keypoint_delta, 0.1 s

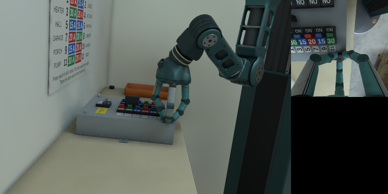R 85 224 757, 0 100 0, 82 0 -57, 16, tips 0 -14 151, 14 8 152, -16 9 152. Base. Camera 300, 2 23 97, 100 -10 0

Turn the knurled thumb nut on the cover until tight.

R500499498503500498495500503t500499500 B500500500
